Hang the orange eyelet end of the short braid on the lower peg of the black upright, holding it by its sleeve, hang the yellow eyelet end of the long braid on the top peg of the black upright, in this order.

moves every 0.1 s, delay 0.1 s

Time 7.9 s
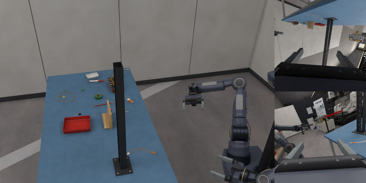C533 R593771610483507402404522518110e677747653 L601771494415507553447500415110e720736480

hold
B502498498
B508492494
R500500500 L500500500 B516484488
B524476482
B531469477
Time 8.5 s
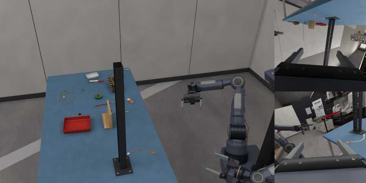C533 R589771616481507402405522520110e675747656 L594771500417507555445500417110e715736483

B537464473
R499500501 B541459469
B543456467
B546453465
B547453465
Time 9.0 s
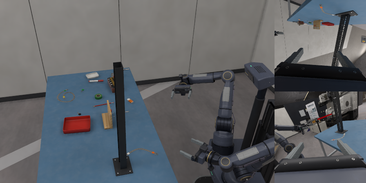C533 R573771647470507405408522531110e664747676 L565771531424507564436500424110e685736499

B544456467
B543457468
B538462472
L501499499 B533467475
B527473479
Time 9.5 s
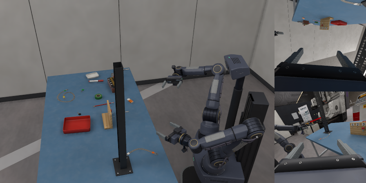C533 R560771682459507409412523542110e653747700 L539771568432507573427500432110e653736522

B520481485
B512488491
hold
hold
hold
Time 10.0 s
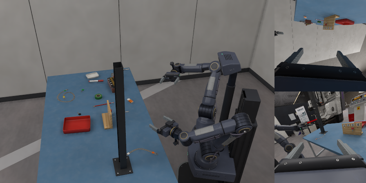C533 R558771694455507411414522545110e651747710 L531771580435507575424500435110e641736533

hold
hold
hold
L499506496498499497460
L496512493495498494460
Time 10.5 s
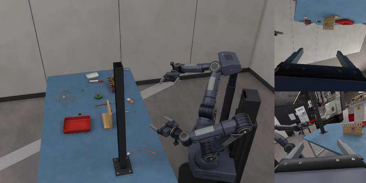C533 R558771693455507411414522545110e651747710 L531771580435508575424501434110e641736532

L494519490492497490460
L493525487490496487500
L492527485490495487460
L493528485489495487460
L494529486489494486464
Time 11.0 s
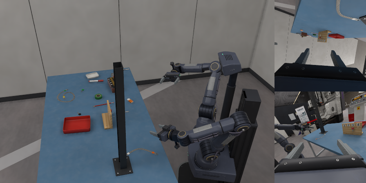C533 R558771693455507411414522545110e651747710 L527784573434534567430505429063e639734535

L495528488489494487500
L497531490489494487500
L498531492489494487500
L499530493489494487500
L500530494489493487500
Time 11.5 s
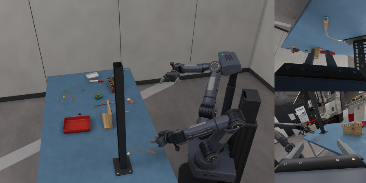C533 R558771693455507411414522545110e651747710 L525800568440562550440506421034e632732537

L501531494488493487500
L502529495489494488500
L502525495491494490500
L501519496492495492500
L501513497495497495500
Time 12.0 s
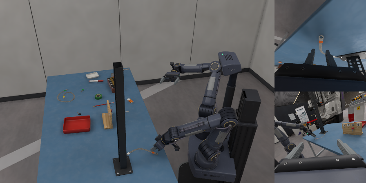C533 R557771693455507411414522545110e651747710 L525816566451582530450501413034e623730538

L501508498498498497500
hold
hold
hold
hold
L499506502499500500500
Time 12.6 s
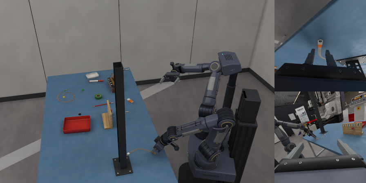C533 R557771693455507411414522545110e651747710 L526819565453585526452500412034e619730537

L497511504499499500500
L497510503
L499508501
L501505500
L501503500
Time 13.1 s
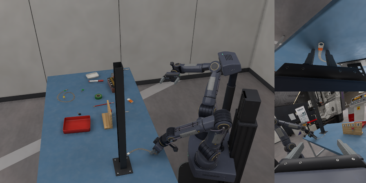C533 R557771693455507411414522545110e651747710 L524823567453585525453500412034e615731534

hold
hold
L501500499500500500466
hold
hold
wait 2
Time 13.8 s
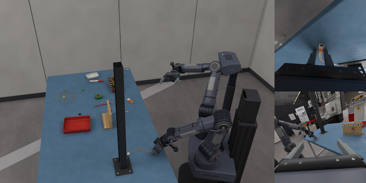C533 R558771693455507411414522545110e651747710 L525824567453585524453500412016e615731534

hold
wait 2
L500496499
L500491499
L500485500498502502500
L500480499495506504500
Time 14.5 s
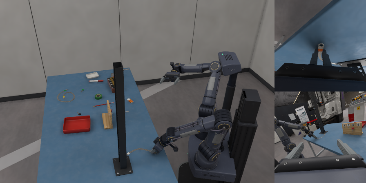C533 R557771693455507411414522545110e651747710 L525822566453585525453500412014e616730535

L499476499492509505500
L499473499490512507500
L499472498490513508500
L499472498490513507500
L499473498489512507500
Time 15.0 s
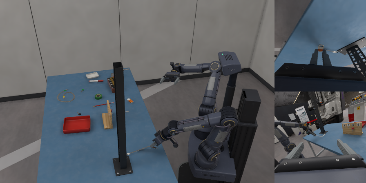C533 R557771693455507411414522545110e651747710 L524809566448583521439481423014e625730539

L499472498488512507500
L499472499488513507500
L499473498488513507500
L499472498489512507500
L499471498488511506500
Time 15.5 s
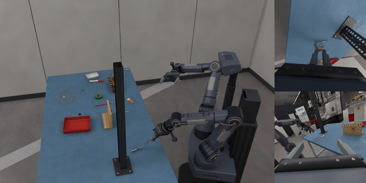C533 R557771693455507411414522545110e651747710 L523794565442580516427457447014e632731541

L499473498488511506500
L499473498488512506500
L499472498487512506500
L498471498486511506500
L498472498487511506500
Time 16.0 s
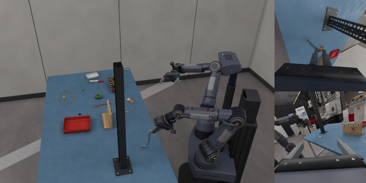C533 R558771693455507411414522545110e651747710 L522778565436576511424439476014e636732541

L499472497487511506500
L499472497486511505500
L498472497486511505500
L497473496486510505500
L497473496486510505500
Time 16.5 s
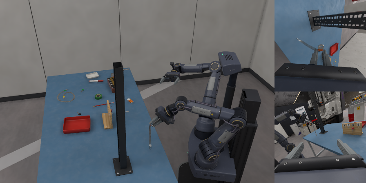C533 R558771693455507411414522545110e651747710 L521763564430571506429430510014e637732539

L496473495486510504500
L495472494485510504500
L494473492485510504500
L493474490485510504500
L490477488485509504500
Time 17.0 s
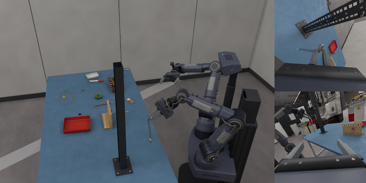C533 R558771693455507411414522545110e651747710 L519748561425566501440432542014e634732537

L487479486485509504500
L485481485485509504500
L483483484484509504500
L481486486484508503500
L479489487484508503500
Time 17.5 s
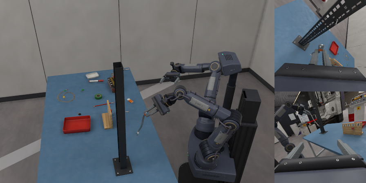C533 R558771693455507411414522545110e651747710 L511737554421561496454445570014e627731535

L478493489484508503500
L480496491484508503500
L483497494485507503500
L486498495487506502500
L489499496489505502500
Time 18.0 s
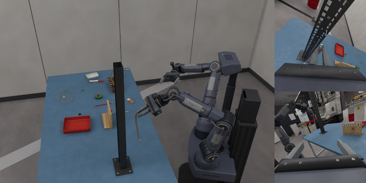C533 R557771693455507411414522545110e651747710 L499733548417554490470470590014e616731532

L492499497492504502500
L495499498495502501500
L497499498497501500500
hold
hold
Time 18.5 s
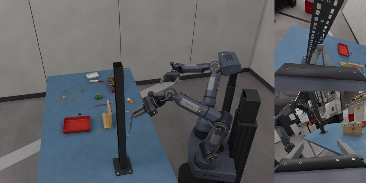C533 R557771693455507411414522545110e651747710 L495733547415552488475480595014e614731532

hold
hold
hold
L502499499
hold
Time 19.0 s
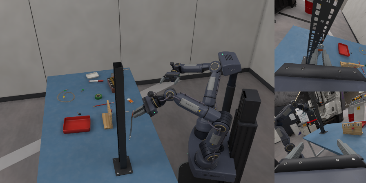C533 R557771693455507411414522545110e651747710 L495733547415552488475480595014e614731532

hold
hold
hold
hold
hold
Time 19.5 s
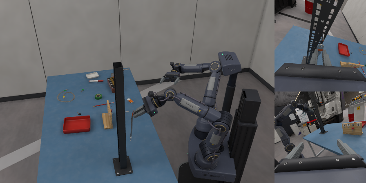C533 R557771693455507411414522545110e651747710 L495733547415552488475480595014e614731532

hold
hold
hold
hold
L500500499
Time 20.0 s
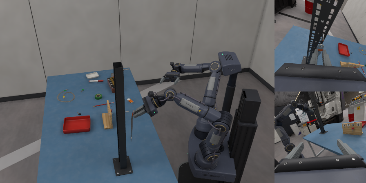C533 R557771693455507411414522545110e651747710 L495733547415552488475480595014e614731532

L493500500
L487500501
L488501500
L492500498
L494499497
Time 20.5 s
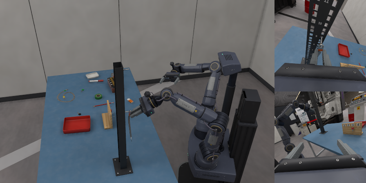C533 R557771693455507411414522545110e651747710 L491733547415552488475480595014e609732531

L493499497
L492500497
L492500497
L493499497
L495499497
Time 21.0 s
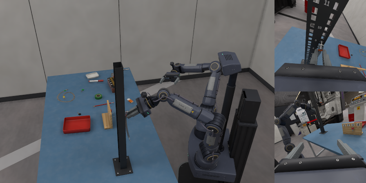C533 R557771693455507411414522545110e651747710 L486733546415552488475480595014e605733530

L497499498
L498499498
L499499499
hold
hold
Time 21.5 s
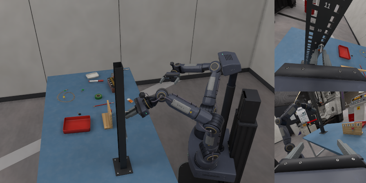C533 R557771693455507411414522545110e651747710 L484733545415552488475480595014e603733530

hold
hold
hold
hold
hold
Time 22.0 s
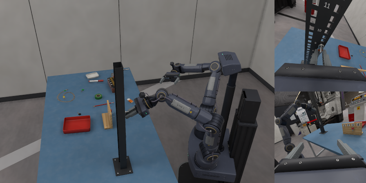C533 R557771693455507411414522545110e651747710 L484733545415552488475480595014e602733530

hold
hold
hold
hold
hold
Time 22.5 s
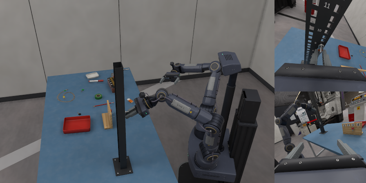C533 R557771693455507411414522545110e651747710 L484733545415552488475480595014e602733530

hold
L501500499500500500520
hold
hold
hold
hold
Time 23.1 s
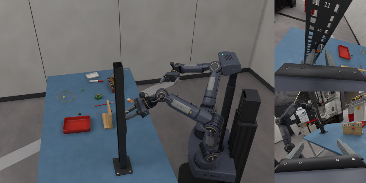C533 R557771693455507411414522545110e651747710 L484733545415552488475480595034e603733530

hold
L504499500
L509499502
L517499504
L526499505
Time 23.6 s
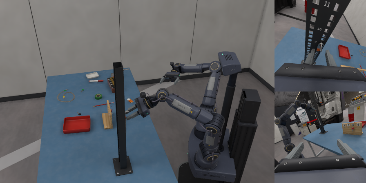C533 R557771693455507411414522545110e651747710 L486733546415552488475480595034e604733530

L534500506
L542501507
L545503504
L545506499
L540508494
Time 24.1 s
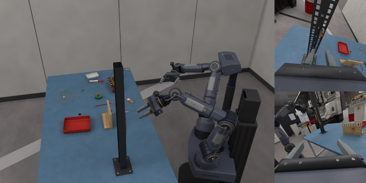C533 R557771693455507411414522545110e651747710 L505734549415552488475480595034e624731533

L533508491
L524507492
L515505494
L507503496
L503501498
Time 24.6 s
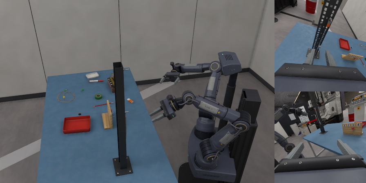C533 R558771693455507411414522545110e651747710 L521738546415552488475480595034e642735536

hold
hold
hold
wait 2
R500497499 L500497499e501497503
R500493499e500494500 L500494499e501493503
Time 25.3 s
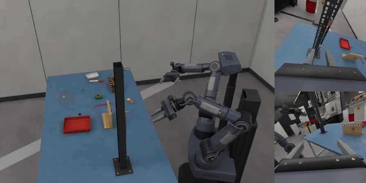C533 R558771693455507411414522545110e651747710 L521738546415552488475480595034e642735536

R501490500e500490500 L501490500e501490501
R501486500e500486500 L501486500e501486500
R500482499e500482500 L501482499e501482500
R500477499e500479500 L500478499e500479500
R501475499e500478498 L500475499e499479500
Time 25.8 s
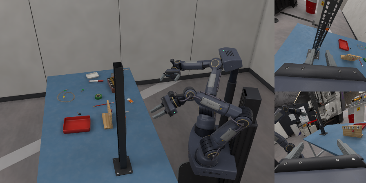C533 R557763693455507411414522545110e650740710 L521730546415552488475480595034e643728537

R501475500e500478498 L500475499e498479500
R500476499e500478499 L501476499e499479499
R500479499e500479500 L501479500e500480500
R501480499e500480500 L500480500e500480500
R501479500e500480500 L500480499e500480500
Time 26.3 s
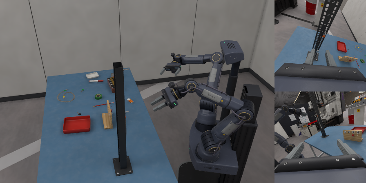C533 R557750693455507411414522545110e650728709 L521717546415552488475480595034e642717537

R500480500e500480501 L500480499e501480500
R500480499e500480500 L501479499e501480500
R501480499e500480500 L501480499e501480500
R501481499e500481500 L500481499e501481500
R500480500e500481501 L500481499e500480500
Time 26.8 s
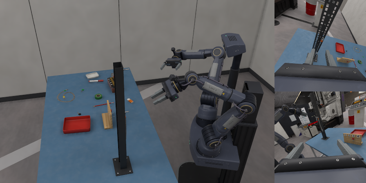C533 R558739693455507411414522545110e650717709 L521706546415552488475480595034e642705537

R500478500e500480500 L500479499e500480500
R501480499e500480500 L501480499e500481500
R501480499e500480500 L501480500e501480500
R500480499e500480500 L500480500e501480500
R500480499e500480500 L500480499e501480500
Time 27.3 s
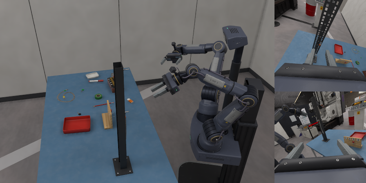C533 R558728693455507411414522545110e650706709 L521695546415552488475480595034e642694537

R501480499e500480500 L501480499e501480500
R501478499e500479500 L501479499e501479499
R500478499e500479500 L501479499e500479500
R500480499e500481501 L500480499e500480500
R501479500e500480500 L500479499e500480500
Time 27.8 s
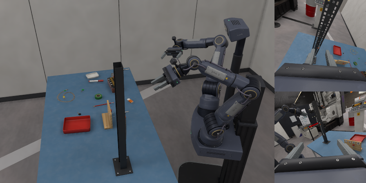C533 R557717693455507411414522545110e650695709 L521684546415552488475480595034e642683537

R501479500e500479500 L500479499e500480500
R500479499e500479500 L501479499e501480500
R500480499e500480500 L501480499e501480500
R501480499e500480500 L501481499e501480500
R501480499e501480501 L500481499e501479500
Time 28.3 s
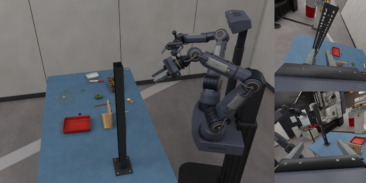C533 R557706694455507411414522545110e650684709 L521673546415552488475480595034e642672537

R501483499e501481502 L500483499e502480500
R500486499e500484503 L501486499e502482500
R500490499e500489502 L501491500e502489500
L500495500
L500497499
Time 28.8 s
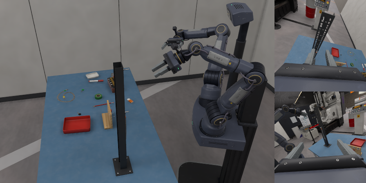C533 R558699693455507411414522545110e651674710 L521666546415552488475480595034e643662537

hold
hold
hold
B502499500
B506496500
B512492500
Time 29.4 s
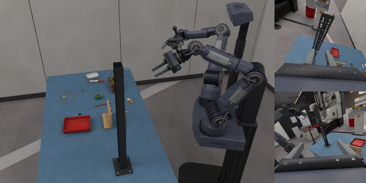C533 R557698693455507411414522545110e650675710 L521665546415552488475480595034e642662537

L499500501 B518489500
B525485500
B530482500
B535478500
B540475500
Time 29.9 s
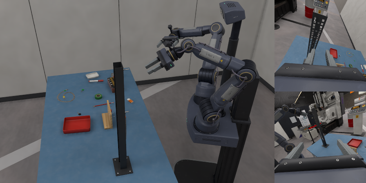C533 R548698702455507411414522545110e641674719 L512666554415552488475480595034e633662546

B544473500
B548470500
B551468500
R500499500 B555466500
R500499500 B558465500
